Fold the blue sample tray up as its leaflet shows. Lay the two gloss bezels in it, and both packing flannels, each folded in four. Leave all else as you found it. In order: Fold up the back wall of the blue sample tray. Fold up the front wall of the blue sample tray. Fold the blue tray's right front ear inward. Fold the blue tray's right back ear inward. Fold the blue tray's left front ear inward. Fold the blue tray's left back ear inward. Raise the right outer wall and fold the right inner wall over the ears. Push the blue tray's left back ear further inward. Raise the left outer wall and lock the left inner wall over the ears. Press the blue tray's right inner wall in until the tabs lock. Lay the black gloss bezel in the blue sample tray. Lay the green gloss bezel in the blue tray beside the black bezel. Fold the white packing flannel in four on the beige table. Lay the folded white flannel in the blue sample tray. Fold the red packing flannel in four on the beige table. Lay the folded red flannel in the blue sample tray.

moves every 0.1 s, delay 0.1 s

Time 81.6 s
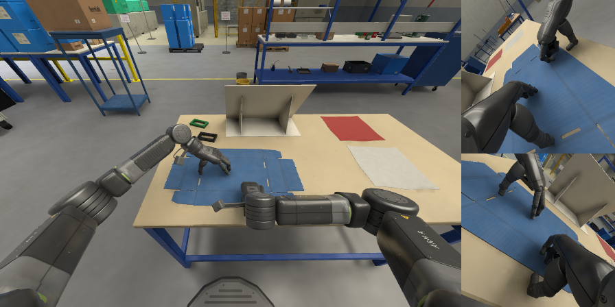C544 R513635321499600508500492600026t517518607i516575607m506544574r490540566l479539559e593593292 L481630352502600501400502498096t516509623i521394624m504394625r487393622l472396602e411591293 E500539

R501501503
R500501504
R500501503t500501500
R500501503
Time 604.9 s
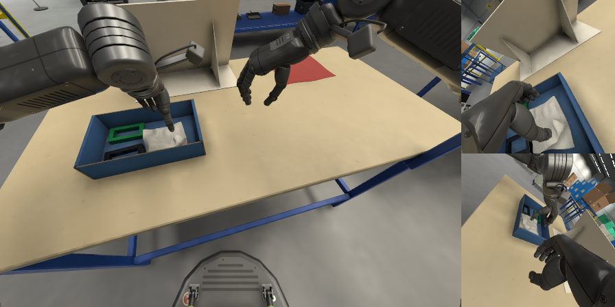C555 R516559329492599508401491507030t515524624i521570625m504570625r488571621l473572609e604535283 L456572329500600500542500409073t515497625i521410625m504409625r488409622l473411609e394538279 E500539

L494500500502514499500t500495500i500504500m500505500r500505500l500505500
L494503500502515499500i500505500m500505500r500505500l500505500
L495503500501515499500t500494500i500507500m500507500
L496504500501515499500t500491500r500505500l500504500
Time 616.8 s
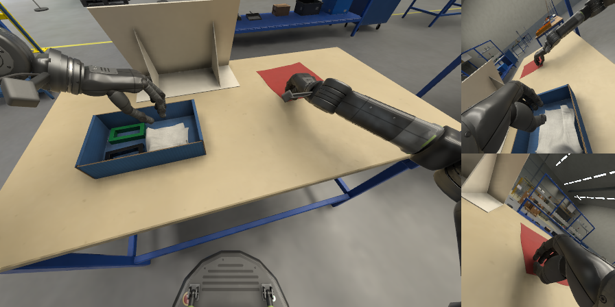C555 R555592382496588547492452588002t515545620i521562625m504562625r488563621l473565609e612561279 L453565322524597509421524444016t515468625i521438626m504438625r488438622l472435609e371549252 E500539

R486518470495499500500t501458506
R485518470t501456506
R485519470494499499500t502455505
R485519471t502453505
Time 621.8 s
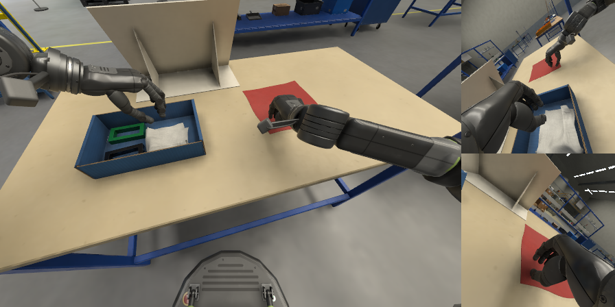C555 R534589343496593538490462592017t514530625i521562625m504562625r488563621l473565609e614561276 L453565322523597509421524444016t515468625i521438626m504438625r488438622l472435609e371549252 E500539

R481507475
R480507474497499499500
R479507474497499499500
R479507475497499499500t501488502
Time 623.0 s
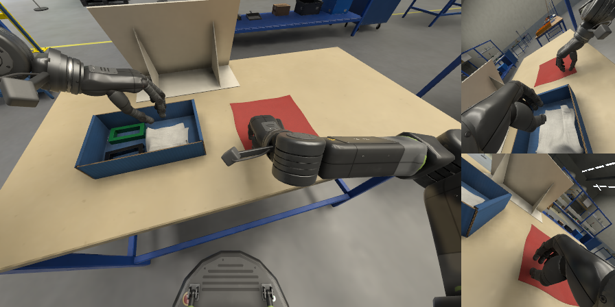C555 R517590322495595532488468594016t515531625i521562625m504562625r488563621l473565609e601561286 L453565322524597509421524444016t515468625i521438626m504438625r488438622l472435609e371549252 E500539

Rt501488501
R500503499 L504499500500499500500t500501500i500499500m500499500r500499500l500499500
R500497499 L512497504499495500500
R502489500499499499500t500488502i500501500m500501500r500501500l500501500 L521495507498492501500t500502500i500498500m500498500r500498500l500498500
R509483504498498499500 L529495510498489502500
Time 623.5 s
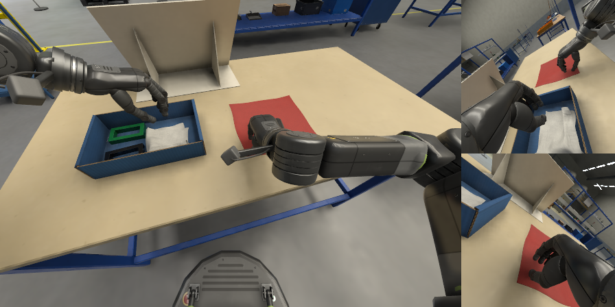C555 R517589322496595531487469594023t516525625i521562625m504562625r488563621l473565609e601561287 L455565323523597509423524440017t515469625i521437626m504437625r488437622l472435609e372548253 E500539

R518480509496496499500t499501500i500503500m500503500r500503500l500503500 L532496510498487503500t500503500i500498500m500498500r500498500l500498500
R527481515495495499500t500507499 L534497510498486503500r500498500
R532484519494494498500i500504500m500503500r500504500l500504500 L534498510498486503500t500503500i500498500m500498500r500497500l500498500
R534488522494493498500t500504499m500502500 L534500511498486502500r500498500
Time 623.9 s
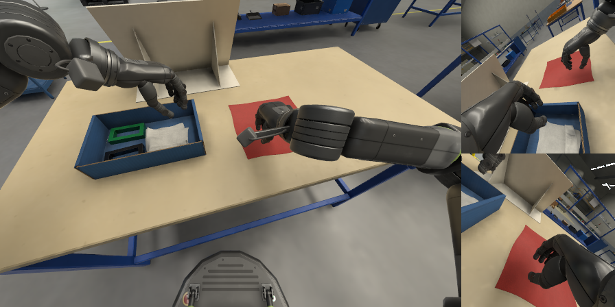C555 R524582326496597526482474595026t515524625i521565625m504565625r488565621l473567609e607556283 L467564327518598509434519428022t515472625i521435626m504435625r488434622l472432609e378545263 E500539

R534491523494493499500t499500499i500503500m500503500r500503500l500503500e524491478 L534502511498486502500t500502500i500498500m500497500r500498500l500497500e529486529
R534493524494493499500 L534504511497485502500m500498500
R534495523494494499500t500497500i500503500m500504500r500503500l499503500 L534504510497486503500t500502500i500497500m500498500r500498500l500497500
R534497524494494498500 L533505510498486503500
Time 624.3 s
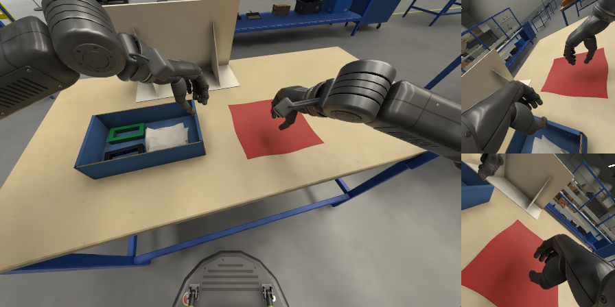C555 R536579335497599517473483595028t515525624i521568625m504568625r488569621l473571609e616553274 L479565332513599508448514416027t515474625i521433626m504432625r488432622l472429609e388540274 E500539

R534499524494494498500t500497500i500503500m500503500r500503500l500503500 L532507510498486503500t500503500i500497500m500498500r500497500l500498500
R534501525494493498500 L532509510498485502500m500498500r500498500
R533504525495493498500t500498500 L531510510498486502500t500503500i500498500m500497500r500498500l500498500
R531506525495493498500 L531511509498486502500e541494520
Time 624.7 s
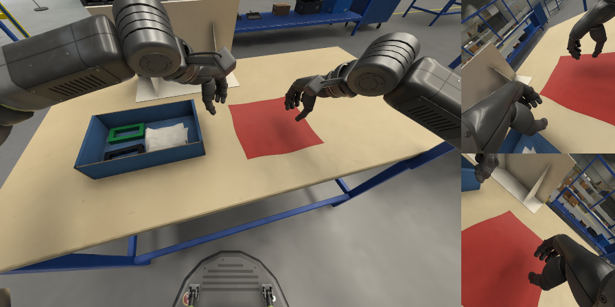C555 R549579344498600508464492593034t515522624i521572625m504572625r488572621l473574609e619552270 L491568336508599507464510407032t514477625i521429626m504430625r488429622l472427609e402536285 E500539

R527509523495494498500 L530513509498486502500e542495518
R519511518496495499500 L528516509498486503500e542497516
R511511512497497499500 L526519508497486503500e541502514
L523522507497486502500e540505512
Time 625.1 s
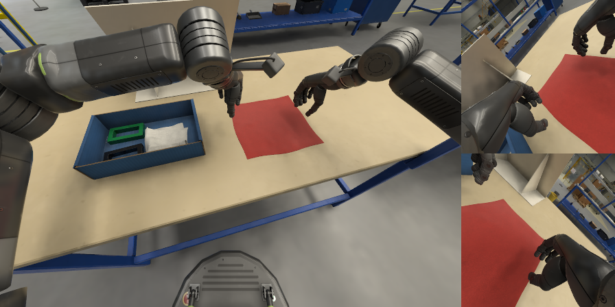C555 R559583352499600502457498590035t515522624i521572625m504572625r488572621l473574609e619553271 L503573340504600505482506402035t514478625i521428626m504428625r488428622l472426609e417534292 E500539

R500501501 L518523505498487502500e533507509
L511521503499490502500e524507506
L506515501499493501500
L502507500
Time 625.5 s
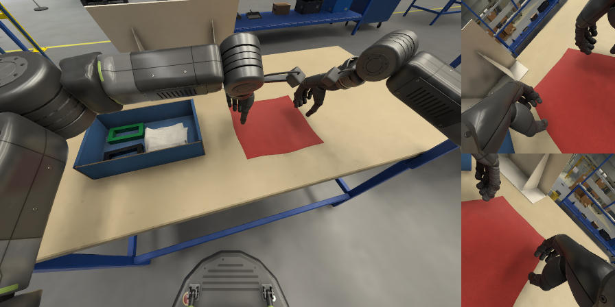C555 R559584353500600501457499590035t515522624i521572625m504572625r488572621l473574609e618554271 L509582342500600502498502400035t514478625i521428626m504428625r488428622l472426609e430536296 E500539

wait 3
L499499499
hold
R499498500 L498500499
L497500499
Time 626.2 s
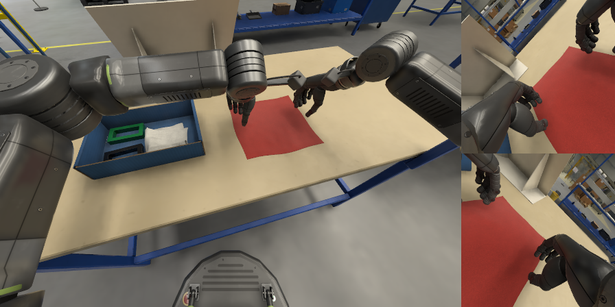C555 R559585353500600501457499590035t515522624i521572625m504572625r488572621l473574609e618554272 L510584342500600502499502400035t514478625i521428626m504428625r488428622l472426609e432537296 E500539

hold
R498499499
hold
hold
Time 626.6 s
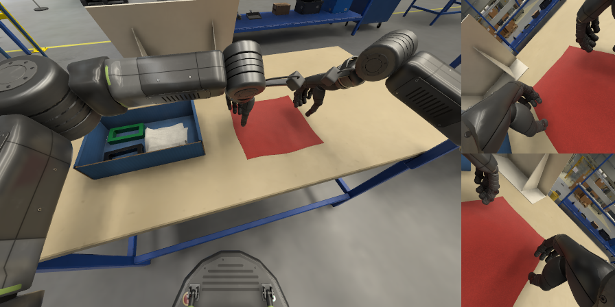C555 R559584354500600501457499590035t515522624i521572625m504572625r488572621l473574609e618554272 L509584342500600502499502400035t514478625i521428626m504428625r488428622l472426609e431537296 E500539

R497506498501498500500 L497506496500499500500
R495512497502496501500 L495514494500498501500
R496515497 L495517495500498501500
R498511499 L498512497
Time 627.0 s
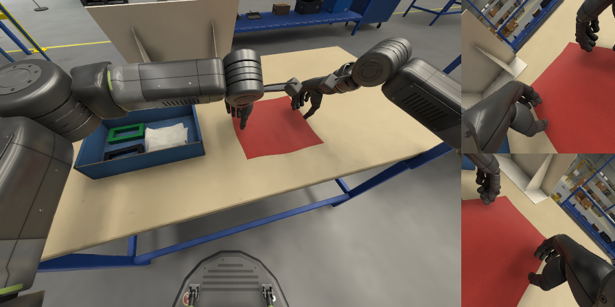C555 R558588353499600502454498589035t515522624i521572625m504572625r488572621l473574609e618555271 L508587341500600502501502400035t514478625i521428626m504428625r488428622l472426609e431538296 E500539

R499505499 L499506498
hold
R499499499
hold
hold
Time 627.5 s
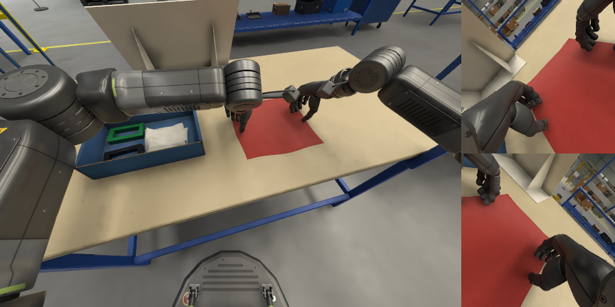C555 R558590353499600502454497589035t515522624i521572625m504572625r488572621l473574609e619556271 L508590340499600502501502400035t514478625i521428626m504428625r488428622l472426609e430540296 E500539

R499500499 L500500500
R499501499 L500501500
R499502499 L499503499
R499502499 L499503499
R499503499 L499503499t501500500
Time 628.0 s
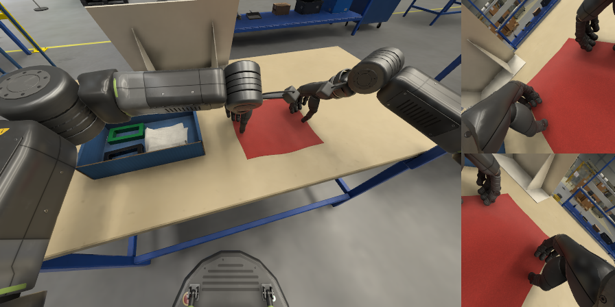C555 R558591353499600502454497589035t515522624i521572625m504572625r488572621l473574609e618557271 L508591341499600502501502400035t514478625i521428626m504428625r488428622l472426609e431541296 E500539

L499504499
hold
hold
Rt501505500i500496500m500495500r500495500l500496500 L499504500t501495500i500506500m500505500r500506500l500505500
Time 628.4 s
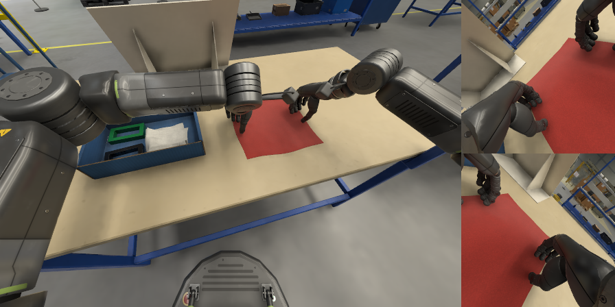C555 R558591354499600502454497589035t514522624i521572625m504572625r488572621l473574609e618557271 L508591341500600502501502400034t514478624i521428626m504428625r488428622l472426609e431541297 E500539

hold
Ri500496500m500495500r500495500l500496500 Li500507500m500505500r500506500l501505500
Rt500504500i500496500m500495500r500495500l500495500 L499503499t501495500i500507500m500505500r500506500l501506500
Rt500504500i500496500m500495500r500495500l500495500 Lt501495500i500507500m500505500r500506500l500506500
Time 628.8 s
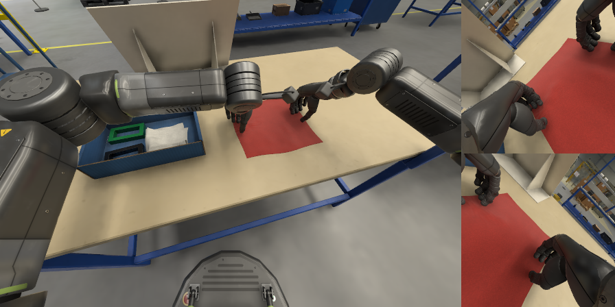C555 R558591354499600502454497589027t515525624i521567625m504566625r488567621l473570609e618557272 L508591341500600501501501400026t515475625i521435626m504433625r488435622l472432609e431541297 E500539

Rt500504500i500496500m500495500r500495500l500495500 Lt500495500i500507500m500505500r500506500l500505500
Rt500505500i500496500m500495500r500495500l500495500 Lt500494500i500507500m500505500r500506500l500506500
R500502500t500505500i500496500m500495500r500495500l500495500 L498502500t500494500i500507500m500505500r500506500l500506500
Rt500505500i500495500m500495500r500495500l500495500 Lt501494500i500508499m500505500r500506500l500506500
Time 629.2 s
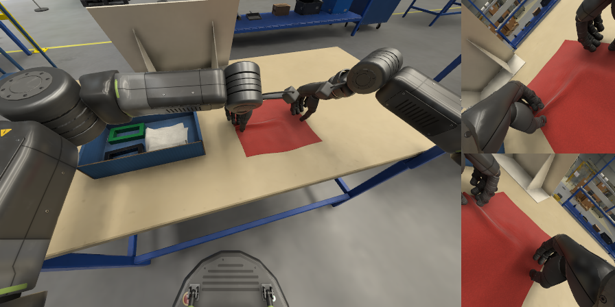C555 R558591354499600502454497589017t515529624i521562625m504560625r488560622l473563609e618557272 L508591341500600501501501400013t514470625i521444626m504440626r488443622l472440609e431541297 E500539

Rt500505500i500495500m500495500r500495500l500494500 Lt501494500i500508498m500506500r500506499l500506500
R499502499t500505500i500495500m500495500r500495500l500494500 L499503499t500494500m500506500r500506499l500506500
Rt500505500i500495500m500495500r500495500l500494500 Lt500493500i500504499m500506500r500506500l500506500
Rt501505500i500495500m500495500r500495500l500494500 Lt500498499m500506499l500505500
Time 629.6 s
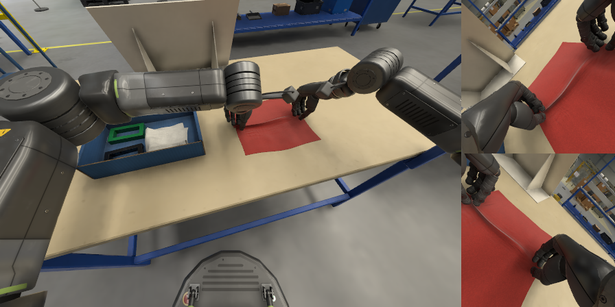C555 R558591354499600502454497589005t514535624i521556625m504554625r488554622l473556610e618557271 L508591341500600502501502400001t515465625i521450625m504447626r488450621l472447610e431541297 E500539

Rt501505500i500495500m500495500r500495500l500494500 Lt501495499i499502500m500502500r500502500
Rt501505500i500495500m500495500r500495500 L499503499t501484495i499508497m500504498
Rt500505500i500494499 Lt503473490i498512495m501506496
Rt500506499 Lt504466485i498516492m501508495
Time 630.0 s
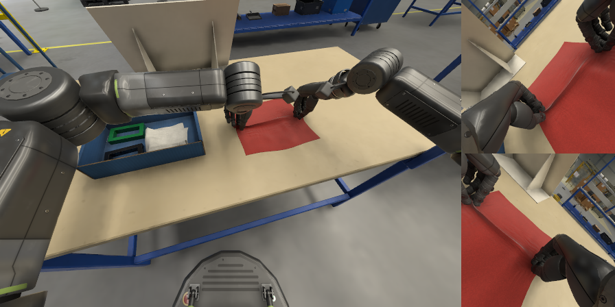C555 R558591354499600503454497588000t515539625i521551626m504548626r487548622l473549610e618557271 L508591341500600502501502400000t514465625i521451625m504449626r488453622l472451610e431541297 E500539

Rt500508499
Li499517492
Ri499499500
Rt502513495i499493497m500496498
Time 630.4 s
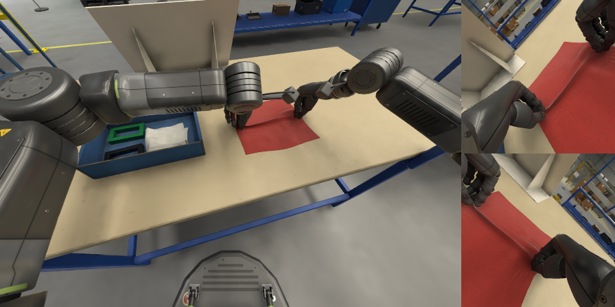C555 R558591354499600503454497588000t514541626i522550626m504548626r488547622l473549610e618557271 L508591341500600502501502400000t514463625i521449626m504449626r488453622l472451610e431541297 E500539

Rt503523490i498486495m501493496 L498503499
Rt504531485i498483493m501491495
hold
R500502499
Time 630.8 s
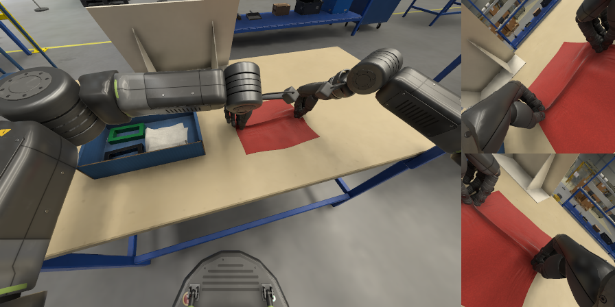C555 R558591354499600503454497588000t513545624i521550625m503546625r488547622l473549610e618557271 L508591341500600502501502400000t514463625i521449626m504449626r488453622l472451610e431541297 E500539

R500502499
Rt506526487
R500503499
hold
L498504500
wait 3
L499503499
hold
hold
L498504499
hold
L498503499
hold
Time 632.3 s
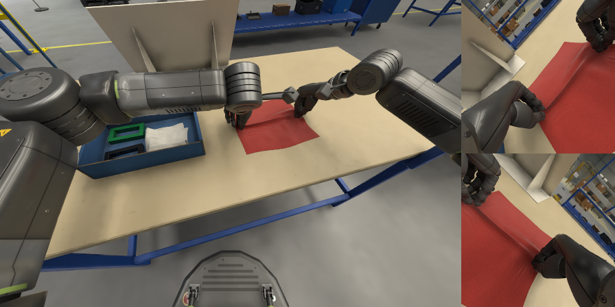C555 R558591354499600503453497588000t513545624i520550625m503546625r488547622l473549610e619557271 L508591341500600502501502400000t514463625i521449626m504449626r488453622l472451610e431541297 E500539

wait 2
R500498499
R500497499
R499495500
R499493500
R499491499
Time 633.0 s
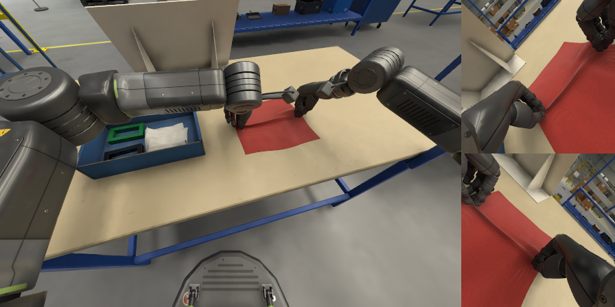C555 R558590353499600502454497589000t513546624i520550626m502546625r488547622l473549610e618557271 L508591341500600502501502400000t514463625i521449626m504449626r488453622l472451610e431541297 E500539

R499491499
R499491499
R499492500t502498501i501500500m502504500r500504500l500504500
hold
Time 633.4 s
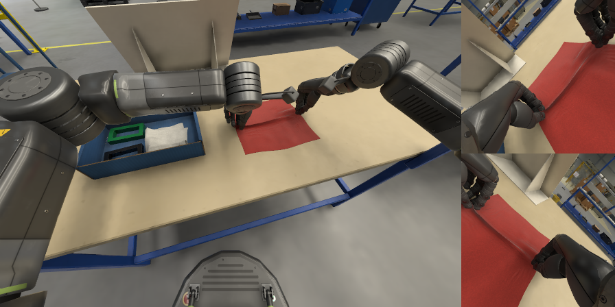C555 R558587353499600502454497589000t513545624i520550626m502546625r488547622l473549610e618556271 L508591341500600502501502400000t514463625i521449626m504449626r488453622l472451610e431541297 E500539

R499497499m501503500
Rt501502499i500497499
Rt501501499i500498499
hold
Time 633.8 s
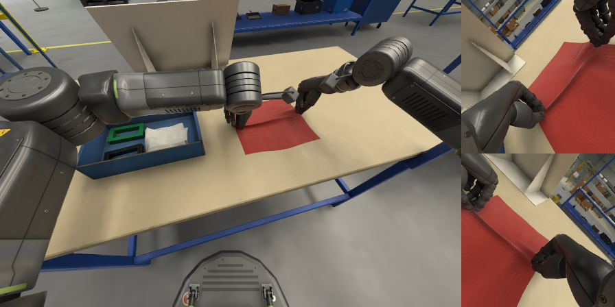C555 R558586353499600502454497589000t514543624i522552626m504550626r488550622l473553610e618555272 L508591341500600502501502400000t514463625i521449626m504449626r488453622l472451610e430541297 E500539

Rt501502499
Rt501503499i499497499m500500499
hold
Rm500499500
Rt501503499i500497499
hold
Rt500502499
Ri500498499
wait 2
Rt501503499i499498499
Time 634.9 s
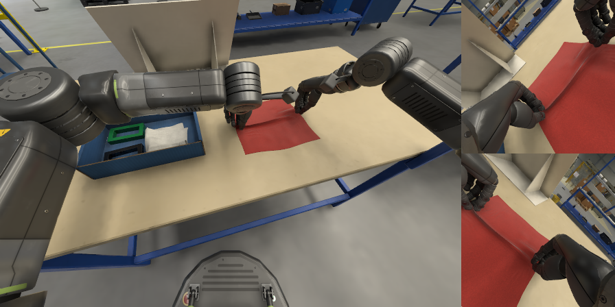C555 R558586353499600502454497589000t514543624i522552626m504549625r488550622l473553610e618555272 L508591341500600502501502400000t514463625i521449626m504449626r488453622l472451610e430541297 E500539

hold
R499499500t500501499i500499499m500501499r500501500l499501500
Rt500499500i500499500m500502500r500502500
R498499501500501499500t500492500i501507500m500508500r500507500l499507500
Ri500506501m500505501r500504500l500504500
Rt500492500i499507500m500507500r500507500l501506500
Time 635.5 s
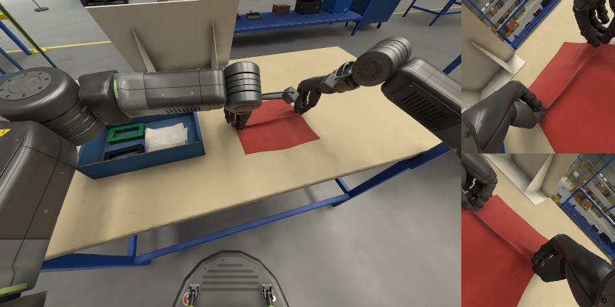C555 R557586354499600502454498589001t514539624i522555625m504554625r488555622l472557610e618555272 L508591341500600502501502400000t514463625i521449626m504449626r488453622l472451610e430541297 E500539

R499499500t500496501m500503500r500503500
R498499501500501500500t501494501i499506500m500507500r500507500l500507500
Rt501497500i500503500m500503500r500503500l500504500
Rt501495500i500505500m500507500r500507500l500506500
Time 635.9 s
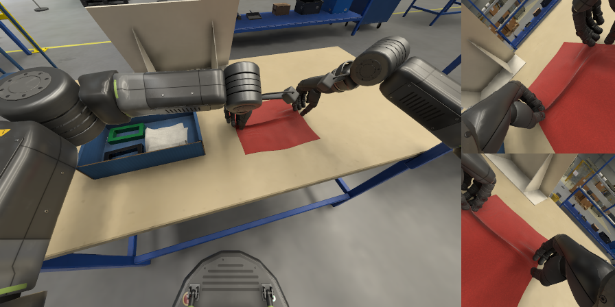C555 R557586354499600502455498589015t515532624i521562626m504561625r488561622l473563610e617555272 L508591341500600502501502400000t514463625i521449626m504449626r488453622l472451610e430541297 E500539

R499499500t500498500i500502500m500503500r500503500l500502500
R498499500500501500500t500495500i500505500m500506500r500506500l500505500
R498499501t500498500i500502500m500502500r500502500l500501500
Rt500494500i500505500m500505500r500505500l500506500
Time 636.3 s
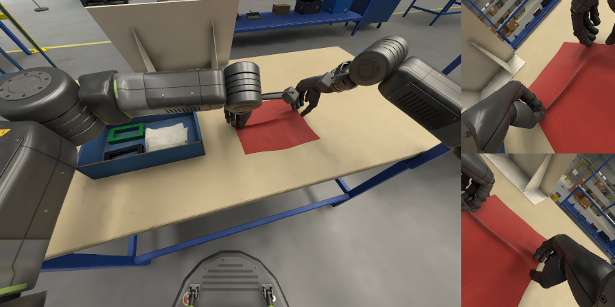C555 R557587354499600502456498590024t515528624i521567626m504567625r487567622l473568610e617555273 L508591341500600502501502400000t514463625i521449626m504449626r488453622l472451610e430541297 E500539

R499499501t500490500i500509500m500509500r500509500l500510500
R498500500
R498502500
R498504500
